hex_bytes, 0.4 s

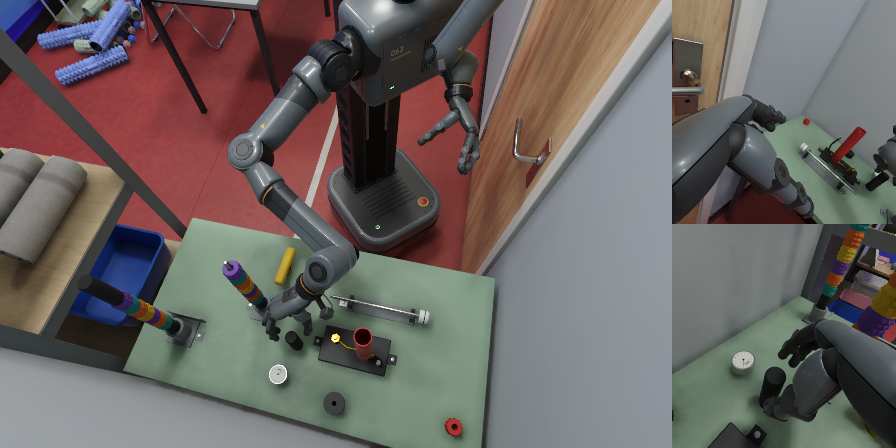R -180 944 199, 1 92 -39, -100 0 -4, 55, tips 16 11 124, 27 83 125, 6 82 125, -13 41 66. L 190 786 576, -61 50 -62, -70 3 71, 96, tips 17 13 122, 29 -106 123, 6 -107 125, -18 -107 121. Base. Camera 1051, -7 89 45, 100 8 0

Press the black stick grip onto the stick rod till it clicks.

7CB7FF93B80080080090D8078327FA7FB7DF7FA8007D77FA800800800800800800800800800000800800800800800800800800800800800800800800800
